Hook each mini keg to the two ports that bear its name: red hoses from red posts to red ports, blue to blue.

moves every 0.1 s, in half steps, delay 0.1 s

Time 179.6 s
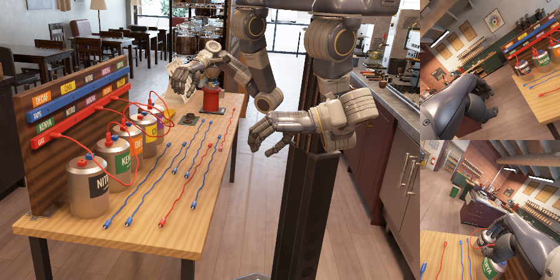C522 R480583574479588458445453431026t515526624i521567625m504567625r488568621l472570609e561590591 L535583451454588513588547494026t515474624i521433626m504433625r488432622l472431610e599591501

hold
hold
R496522474509508489500t500502500i500498500m500498500r500497500l500497500
R490546453518516476500t500505499i500499500m500499500
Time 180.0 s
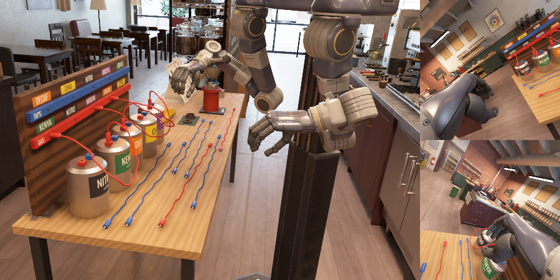C522 R480583574479589459444455431026t515527624i521567625m504567625r488568621l472570609e561590591 L535583451454588513588547494026t515474624i521433626m504433625r488432622l472431610e599591501

R491552449520520476500t501515496i500494499m500497499
R491550449518520480500t500503499i500499500m500499500
R493548450516518482500t501509498i500495499m500497500
R494546452517518484500t499496501i500501500m500501500
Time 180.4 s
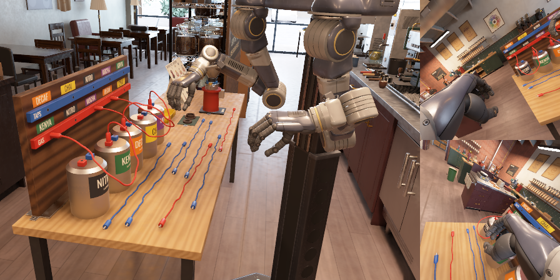C522 R478595563491596474428476435014t516535622i521563625m504565625r488566621l472567609e567587596 L535583451454588513588547494026t515474624i521433626m504433625r488432622l472431610e599591501

R492546455517520486500t500505499i500496499m500498499
R492546455515520489500t499492502i500503501m500501500
R494548452513520491500
R494550452513522491500m500501501
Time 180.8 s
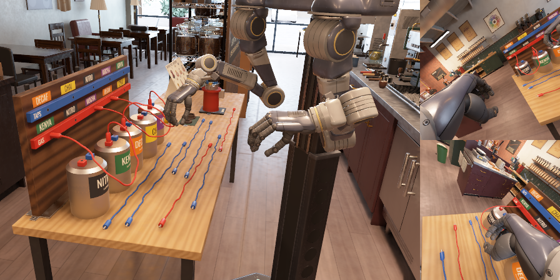C522 R476606553499599487417492444015t515534623i521563625m504564624r488565621l472567609e565587600 L535583451454588513588547494026t515474624i521433626m504433625r488432622l472431610e599591501

R493552450513524493500
R493554448512526495500
R491554449510528497500
R489556447510530499500t500499500
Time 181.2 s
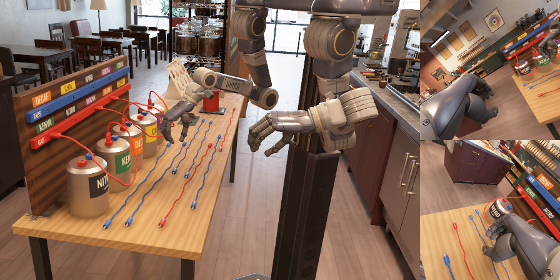C522 R475618541503600496408501461021t515530624i521565625m504565625r488565621l472567609e557590599 L535583451454588513588547494026t515474624i521433626m504433625r488432622l472431610e599591501

R489556447506532501500
R489554447504532502500
R489556447502532502500
R489556445500534502500
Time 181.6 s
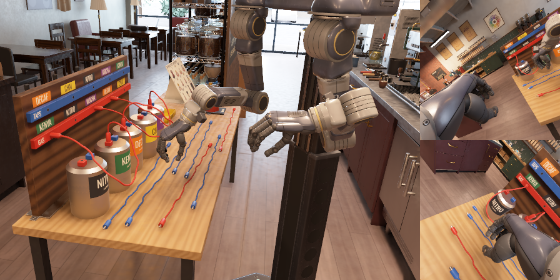C522 R472631529503600500401503484021t515529624i521565625m504565625r488565621l472567609e548594594 L535583451454588513588547494026t515474624i521433626m504433625r488432622l472431610e599591501

R487558443500534504500
R485560443498534504500
R487568445496532504500
R489576449495528507500
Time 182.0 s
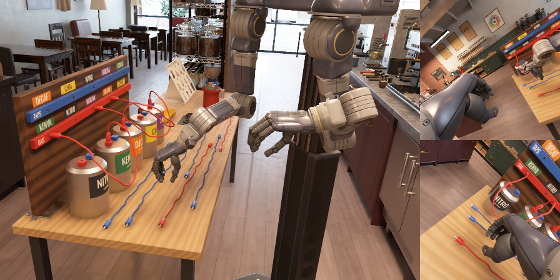C522 R469643518500600500400500506021t515529624i521565625m504565625r488565621l472567609e535596585 L534583451454588513588547494026t515474624i521433626m504433625r488432622l472431610e599591501

R493588463493520509500
R496592478491510509500
R499572494491504509500
R502546502495500507500
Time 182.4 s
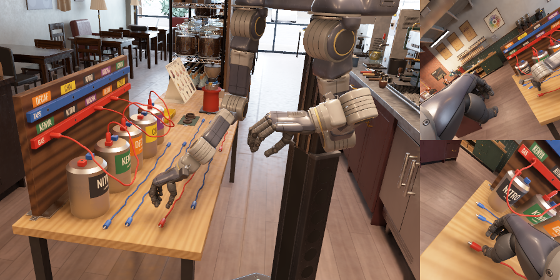C522 R467664508493600495403495522021t515529624i521565625m504565625r488565621l472567609e527595576 L534583451454588513588547494026t515474624i521433626m504433625r488432622l472431610e599591501

R502524504
R502506502498500500500
hold
hold
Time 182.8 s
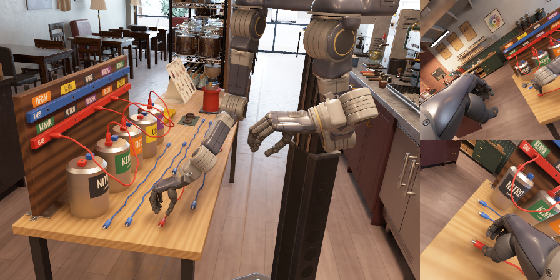C522 R467668508491599493403493522021t515529624i521565625m504565625r488565621l472567609e527595575 L535583451454588513588547494026t515474624i521433626m504433625r488432622l472431610e599591501

R500526504500502500500
R501548506
R502542504
R502526504
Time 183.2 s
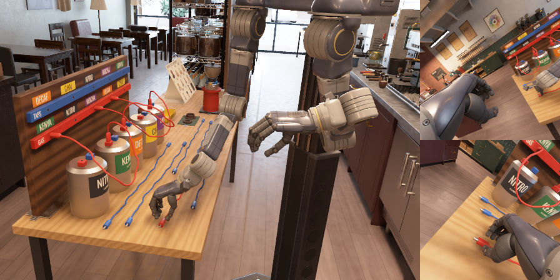C522 R467675509491599493403493523021t515529624i521565625m504565625r488565621l472567609e525595573 L534583451454588513588547494026t515474624i521433626m504433625r488432622l472431610e599591501

R500516502
R502514502
R502508502
hold
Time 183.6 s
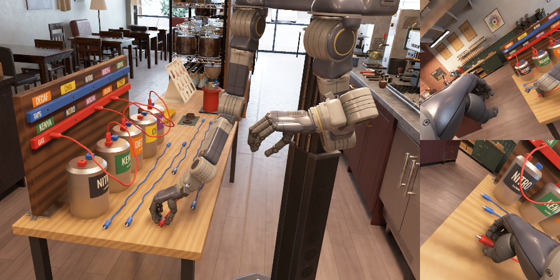C522 R467678508491599493403493523021t514529624i521565625m504565625r488565621l472567609e524594571 L535583451454588513588547494026t515474624i521433626m504433625r488432622l472431610e599591501

Rt501503501i500496500m500495500r500495500l500494500
hold
Ri500495500m500495500r500495500l500494500
Rt501500500i500495500m499500500r500495500l500494500
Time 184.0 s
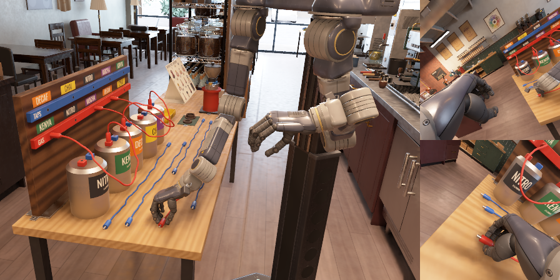C522 R467678508491599493403493522016t514530625i521562625m504561625r488561621l472562609e524594571 L535583451454588513588547494026t515474624i521433626m504433625r488432622l472431610e599591501

Rt502506498i500498499m500499499r500495500l500496500
Rt503517495i499493497m500496498
Rt504528490i499488495m501493497
Rt504530488i499486495m500492497
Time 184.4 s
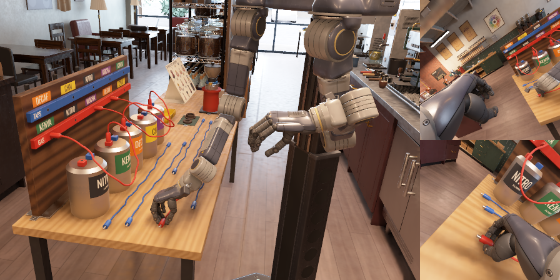C522 R467678508492599493403493522013t514532624i521560625m504561625r488556622l472557609e524594571 L535583451454588513588547494026t515474624i521433626m504433625r488432622l472431610e599591501

hold
Ri499485494
Rt504528488i499484494m501491496r500499500
hold
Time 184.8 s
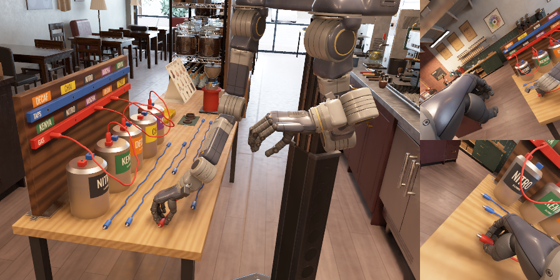C522 R467678508491599493403493522012t514534624i521561625m503561625r488556622l472557609e524594571 L535583451454588513588547494026t515474624i521433626m504433625r488432622l472431610e599591501

hold
R500488504
R501470506
R501452514t503525490i500485495m500491497l500499500
R506440526t503520493i500488496m500493498
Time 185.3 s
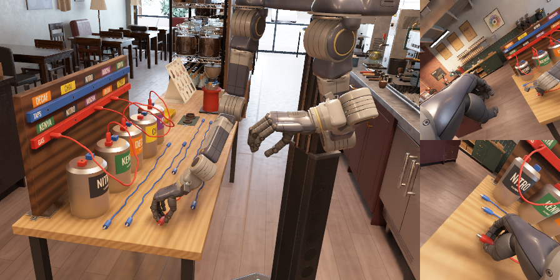C522 R467675509491599493403493522012t515534624i521561625m504561625r488556622l472557609e525595573 L534583451454588513588547494026t515474624i521433626m504433625r488432622l472431610e599591501

R509434527504494502500t503521492m501492497r500498500
R506432522509488505500t503524491i499485495m501491497
R505434510513480507500t503527489i499484494m501490496
R502436502517474507500t504528488i499483494
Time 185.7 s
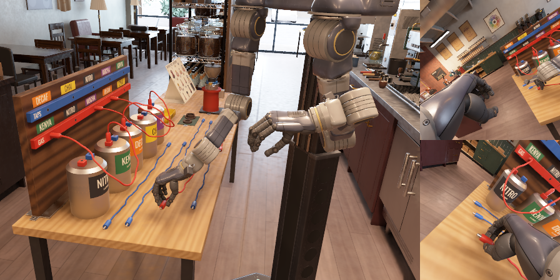C522 R468661513490599496402491518012t515534624i522562626m504561626r487556622l472557609e532596581 L535583451454588513588547494026t515474624i521433626m504433625r488432622l472431610e599591501

R500438500519470508500t504528488
R500442498517468509500
R500444498517468509500
R502442500515468509500
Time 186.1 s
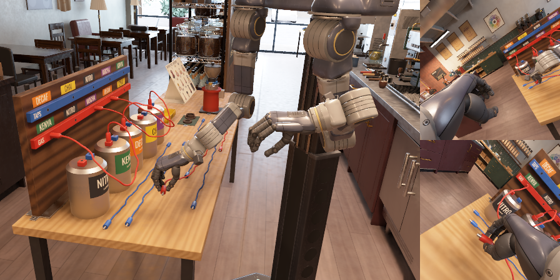C522 R467647514484599506401484494012t515535624i522562626m504561626r487556623l472557609e535596585 L534583451454588513588547494026t515474624i521433626m504433625r488432622l472431610e599591501

R502442500513468509500
R502444500513468511500t502522492i498486495m500491496r500497499l500499500
R502446500515468511500t502520493i498487496m500491497
R502446498515468513500
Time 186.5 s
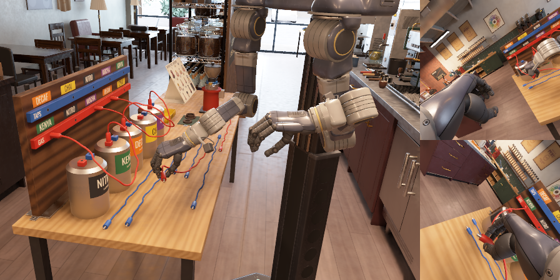C522 R467635513475596512408479468012t515535624i522562626m504561626r487556622l472556609e538596588 L534583451454588513588547494026t515474624i521433626m504433625r488432622l472431610e599591501

R502448496513470515500
R502452496514470517500
R504456496514472519500
R502458496516474519500
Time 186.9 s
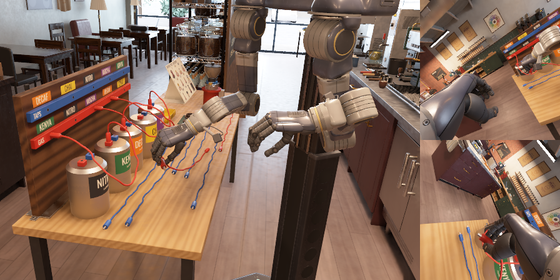C522 R467623512461591514421475445012t516534624i521562626m504561626r487554622l472556609e540595590 L534583451454588513588547494026t515474624i521433626m504433625r488432622l472431610e599591501

R492460497518474520500
R478464498518474520500
R462468501518476520500
R448472505516478521500
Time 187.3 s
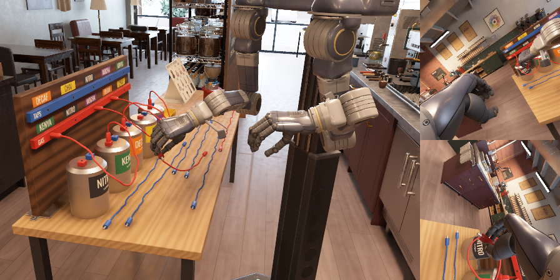C522 R465615512447583516436473429012t516534624i521562626m504561626r487554622l472556609e541595592 L535583451454588513588547494026t515474624i521433626m504433625r488432622l472431610e599591501

R436476508516482519500
R426480509518482518500
R424480509518482518500
R425482511518486516500t502523491i499485495m501491496
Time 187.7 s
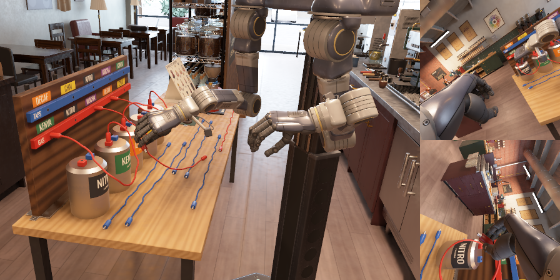C522 R449608513431570517454475415012t516534624i521562626m504561626r487554622l472556609e540595588 L535583451454588513588547494026t515474624i521433626m504433625r488432622l472431610e599591501

R427482511518488516500t502522492
R429482511515488515500i500486495
R429482511515488513500
R427482513517488514500t501523491i500485495
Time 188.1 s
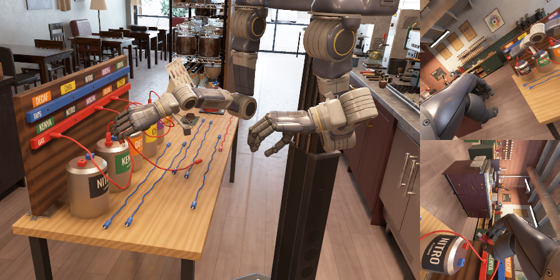C522 R434604514422560518464482408012t516534624i520562626m504561626r487553622l472556609e534596582 L534583451454588513588547494026t515474624i521433626m504433625r488432622l472431610e599591501

R427486513517488514500t501522492
R427490513517488512500i499486495
R427498513517488514500
R429510513516488517500
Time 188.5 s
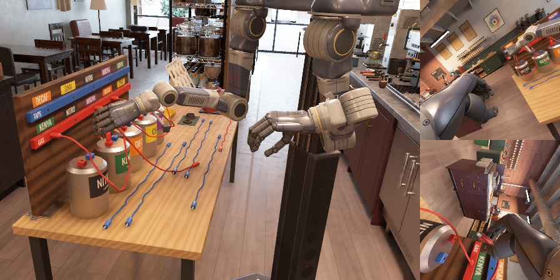C522 R414601517415549518475492404012t516534624i522562626m504561626r487553622l472556609e524595576 L534583451454588513588547494026t515474624i521433626m504433625r488432622l472431610e599591501

R441532511512490519500t501523491i499485495l501499500
R457550510510492521500t502526490i498483494m500490496
R473548509508494517500t502529487i498482493m500489495
R484532505505498512500t502527489i499483494m500490496
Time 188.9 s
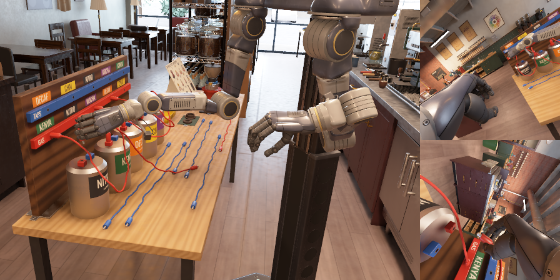C522 R400607519408535516483499401012t516535624i521562626m504560626r487553622l473555609e517594576 L534583451454588513588547494026t515474624i521433626m504433625r488432622l472431610e599591501

R494516503t501524490i500484494m501491496
Rt501521492i500485495r500499500
hold
Rt501522492
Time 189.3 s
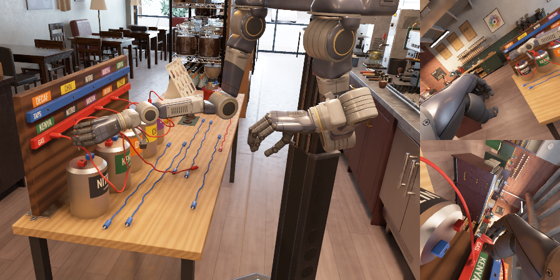C522 R398611520406529516484500401012t516535624i522562626m504560626r487553622l473555609e516593576 L534583451454588513588547494026t515474624i521433626m504433625r488432622l472431610e599591501

hold
hold
R502498500
hold
R502498500
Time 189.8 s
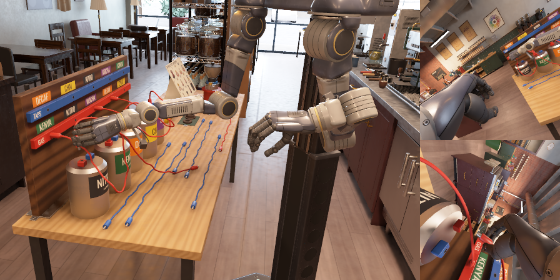C522 R398611520406530516484500401012t516534625i522562626m504560626r487553622l473555609e516593576 L534583451454588513588547494026t515474624i521433626m504433625r488432622l472431610e599591501

hold
hold
R506508499505498508500
R510518499509498515500
R510524501512500519500
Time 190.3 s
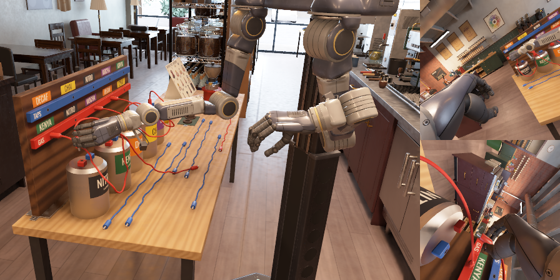C522 R398613519405525516484502401012t516534625i522562626m504560626r487553622l473555609e517594576 L534583451454588513588547494026t515474624i521433626m504433625r488432622l472431610e599591501

R510522501512500519500
R512522499512500517500t501524491i499484495
R510522499512500517500t501522491i499485495
R506520501t501524491i499484495
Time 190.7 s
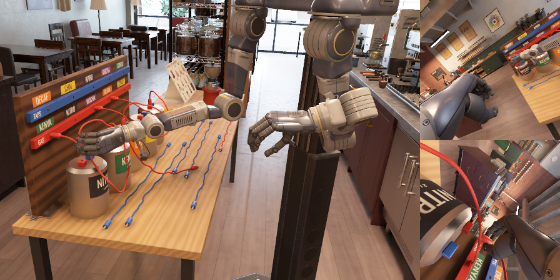C522 R400617519402510517484509402012t516534625i522562626m504560626r487553622l473555609e521594572 L534583451454588513588547494026t515474624i521433626m504433625r488432622l472431610e599591501

R502516502t501522492i498485495
R500512502
R502510502
R502508502
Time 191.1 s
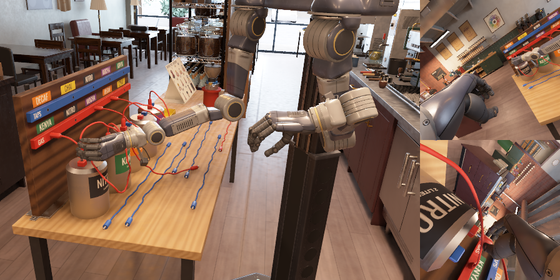C522 R400621519402507517484510402012t516534625i521562626m504560626r487553622l473555609e522594570 L534583451454588513588547494026t515474624i521433626m504433625r488432622l472431610e599591501

R502510502
R502508502498500500500
R502510502496500500500t501524490i500484494
R502510502496500500500t502527489i500483494m501490496
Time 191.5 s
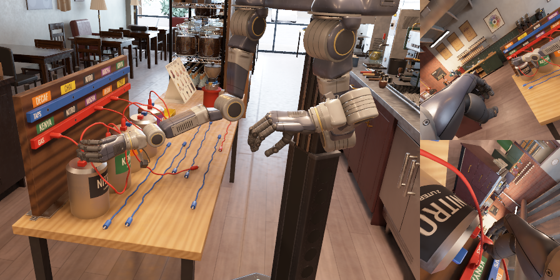C522 R401622519402507517483509402012t516534625i520562626m504560626r487553622l473555609e521594570 L535583451454588513588547494026t515474624i521433626m504433625r488432622l472431610e599591501

R502510502t503530487i500481493m501489495
Rt503531486
Rm500488495l500499500
hold
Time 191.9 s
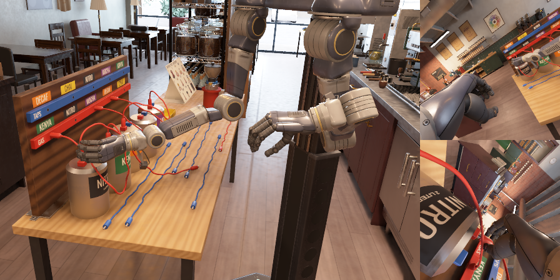C522 R400622519402506517483507402012t515534624i523561626m504560626r487554622l473555609e521594569 L535583451454588513588547494026t515474624i521433626m504433625r488432622l472431610e599591501

Rt505536483i497478491m501487494
Rt507546472i497472487m502483492
Rt508548470i497470485m501482491r501497499
R502518504494500499500
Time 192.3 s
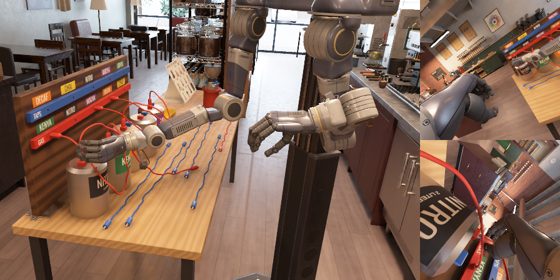C522 R400622519402506517483507402011t515535624i521561626m505561627r487554622l473554609e521594569 L535583451454588513588547494026t515474624i521433626m504433625r488432622l472431610e599591501

R502526504488500499500
R505534506488500499500
R505536506488500499500t509548470m504482492r501491496l500499500
R505536506
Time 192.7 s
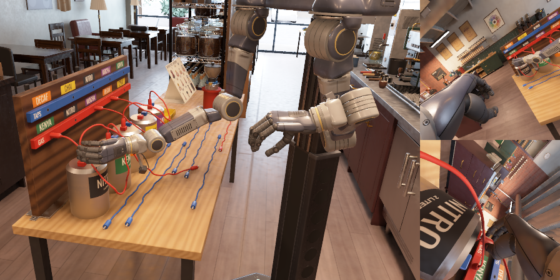C522 R400624519401505516483498401010t513535624i522561626m500560626r487556623l473554609e520593569 L535583451454588513588547494026t515474624i521433626m504433625r488432622l472431610e599591501

hold
R503534506501500492500
hold
hold
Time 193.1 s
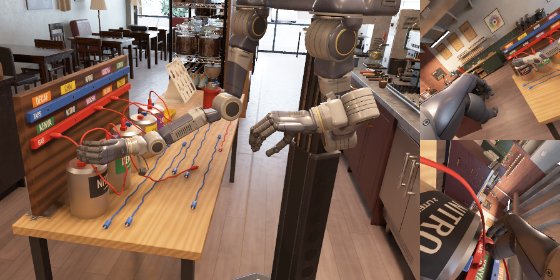C522 R400624519401504516484495401010t512535624i521560626m500560627r486555623l473553609e519593569 L535583451454588513588547494026t515474624i521433626m504433625r488432622l472431610e599591501

hold
R505536506499500492500
R505538506497500492500
R507542505497500492500
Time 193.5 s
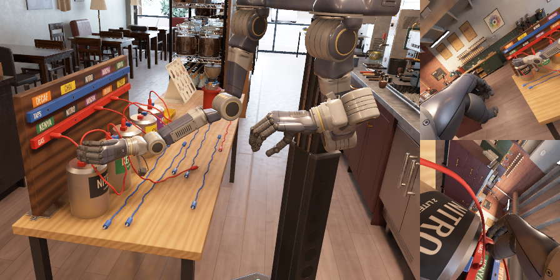C522 R400624519401504516484494402010t511535624i521560626m500560627r486555623l473553609e519593569 L535583451454588513588547494026t515474624i521433626m504433625r488432622l472431610e599591501

R507544505497500492500
Rt511549470i498470486m505481491l500499500
hold
hold
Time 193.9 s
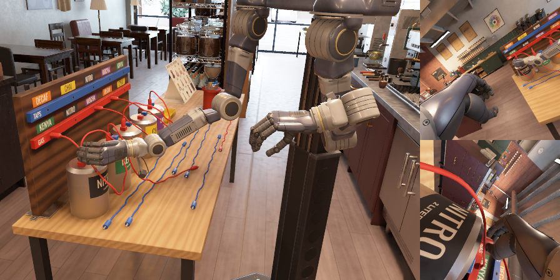C522 R401625519401504516484491402010t511535624i521560626m501561627r486556623l473552609e518593569 L535583451454588513588547494026t515474624i521433626m504433625r488432622l472431610e599591501

Ri498469485m501479490
hold
hold
R504524504501500494500
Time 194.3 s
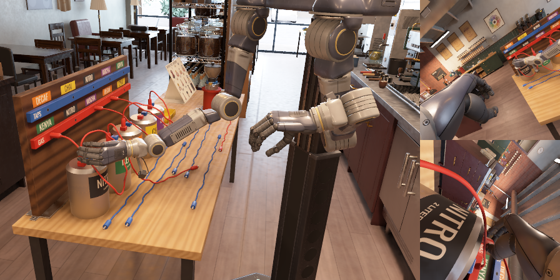C522 R400626519401504516484491402010t511535624i521560627m499560627r486555623l473552609e518593569 L535583451454588513588547494026t515474624i521433626m504433625r488432622l472431610e599591501

R504514504502500496500
R502506502500500498500
R502498500500498500500t510548472i498470485m505483491
Rt508539481i498478490m505487493r501496498l499504500
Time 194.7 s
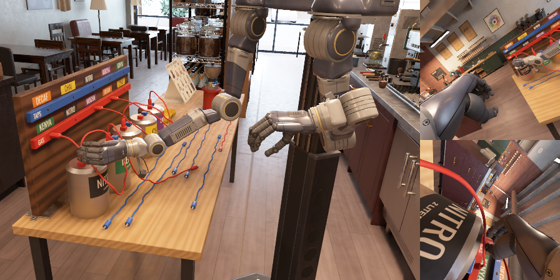C522 R400625519401504516484491402010t512535624i521560627m499559627r486555623l473552609e519593569 L535583451454588513588547494026t515474624i521433626m504433625r488432622l472431610e599591501

R502498500t504513495i499494496m504498497r500505500l499509500
Rt503494500i501506499m504508499r501512499l500513500
Rt503491500i502507499m502508498r501512499l500511500
Rt502491500i502507500m501507499r501509499l500508500
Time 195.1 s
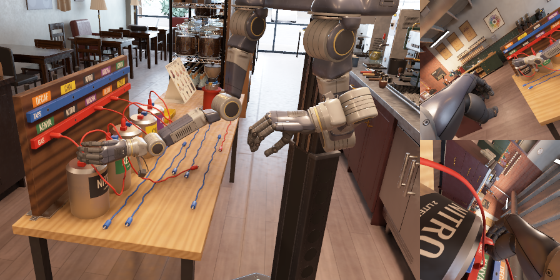C522 R400625519401504515484491402017t514532624i520563625m503564626r487563622l472562609e519593569 L534583451454588513588547494026t515474624i521433626m504433625r488432622l472431610e599591501

Rt501493500i501504500m500503500r500503500l500506500
Rt501495500i501501500m500500501
R506498503i500499500m500499500
R526490500498500498500
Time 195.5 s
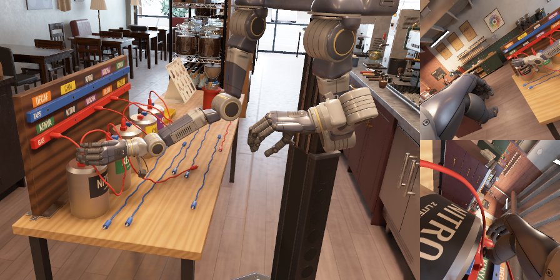C522 R401625519401504515485491402029t515524624i521568625m504568626r487568622l472570609e519593569 L534583451454588513588547494026t515474624i521433626m504433625r488432622l472431610e599591501

R546482496496500496500
R558468495495500490500t501500500
R560452495494498482500t500502500
R552442495494494478500t500503500
